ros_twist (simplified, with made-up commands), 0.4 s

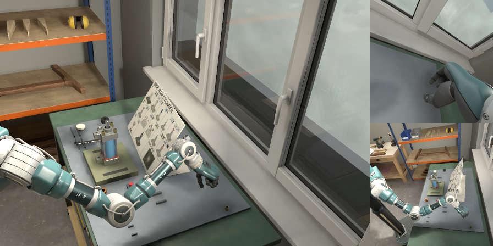R 548 -582 883, 1 0 -100, 45 -89 1, 14, tips 15 26 125, 15 67 125, 6 44 74, -10 40 66, -21 39 60. Base. Camera -525 -883 1920, 77 30 -56, 40 -92 6

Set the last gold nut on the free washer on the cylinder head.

twist: {linear: {x: -0.005, y: -0.189, z: -0.075}, angular: {x: 0.00, y: 0.01, z: -0.52}}
gripper: {position: 0.014}
thumb: {thumb_x: 0.000, thumb_y: 0.000, thumb_z: 0.000}
index: {index_x: 0.000, index_y: 0.000, index_z: 0.000}
middle: {middle_x: 0.000, middle_y: 0.000, middle_z: 0.000}
ring: {ring_x: 0.000, ring_y: 0.000, ring_z: 0.000}
little: {little_x: 0.000, little_y: 0.000, little_z: 0.000}
cmd_vel: {linear: {x: 0.000, y: 0.000}, angular: {z: 0.000}}
